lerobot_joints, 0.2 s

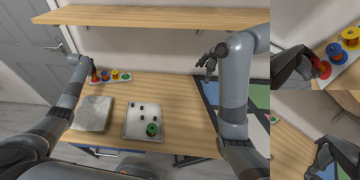R joints 34 25 -1 122 24 -115 23, 556 -252 1092, 0 0 -100, 100 0 0, 96, tips 17 -13 122, 29 106 123, 6 107 125, -18 107 121. L joints 35 29 2 67 22 -67 7, 705 437 872, 0 0 -100, -99 -16 0, 35, tips 17 -20 123, 26 -72 124, 6 -71 124, -14 -42 56. Torso joints 649. Base. Head 9 49. Camera 128 12 1401, 65 10 -75, 15 -99 0
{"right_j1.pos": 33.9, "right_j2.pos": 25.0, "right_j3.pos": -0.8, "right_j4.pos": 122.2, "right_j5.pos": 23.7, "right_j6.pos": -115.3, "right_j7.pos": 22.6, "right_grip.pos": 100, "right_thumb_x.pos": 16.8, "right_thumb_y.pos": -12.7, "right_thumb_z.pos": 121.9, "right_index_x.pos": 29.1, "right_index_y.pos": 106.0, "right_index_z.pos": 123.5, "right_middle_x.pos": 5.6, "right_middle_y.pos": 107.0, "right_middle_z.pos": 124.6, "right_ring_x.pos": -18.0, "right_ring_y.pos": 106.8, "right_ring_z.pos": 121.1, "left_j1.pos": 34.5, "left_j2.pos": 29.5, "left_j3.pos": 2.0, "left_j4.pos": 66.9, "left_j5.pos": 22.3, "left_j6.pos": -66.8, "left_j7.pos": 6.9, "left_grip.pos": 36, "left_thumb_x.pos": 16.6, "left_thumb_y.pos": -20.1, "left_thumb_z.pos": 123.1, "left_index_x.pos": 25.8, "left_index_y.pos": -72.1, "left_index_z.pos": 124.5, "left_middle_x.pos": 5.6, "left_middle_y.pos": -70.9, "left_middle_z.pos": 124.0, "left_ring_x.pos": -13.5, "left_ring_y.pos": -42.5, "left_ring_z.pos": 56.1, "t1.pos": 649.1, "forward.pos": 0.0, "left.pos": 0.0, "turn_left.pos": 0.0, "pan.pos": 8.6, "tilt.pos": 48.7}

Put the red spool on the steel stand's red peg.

{"right_j1.pos": 33.9, "right_j2.pos": 25.0, "right_j3.pos": -0.8, "right_j4.pos": 122.2, "right_j5.pos": 23.7, "right_j6.pos": -115.3, "right_j7.pos": 22.6, "right_grip.pos": 100, "right_thumb_x.pos": 16.8, "right_thumb_y.pos": -12.7, "right_thumb_z.pos": 121.9, "right_index_x.pos": 29.1, "right_index_y.pos": 105.9, "right_index_z.pos": 123.5, "right_middle_x.pos": 5.6, "right_middle_y.pos": 107.0, "right_middle_z.pos": 124.6, "right_ring_x.pos": -18.0, "right_ring_y.pos": 106.8, "right_ring_z.pos": 121.1, "left_j1.pos": 34.4, "left_j2.pos": 29.2, "left_j3.pos": 1.8, "left_j4.pos": 66.3, "left_j5.pos": 22.1, "left_j6.pos": -66.0, "left_j7.pos": 6.9, "left_grip.pos": 21, "left_thumb_x.pos": 17.6, "left_thumb_y.pos": -35.1, "left_thumb_z.pos": 120.1, "left_index_x.pos": 24.8, "left_index_y.pos": -63.8, "left_index_z.pos": 122.9, "left_middle_x.pos": 5.6, "left_middle_y.pos": -65.0, "left_middle_z.pos": 122.1, "left_ring_x.pos": -13.4, "left_ring_y.pos": -42.5, "left_ring_z.pos": 56.1, "t1.pos": 649.2, "forward.pos": 0.2, "left.pos": 0.0, "turn_left.pos": 0.0, "pan.pos": 8.7, "tilt.pos": 48.7}
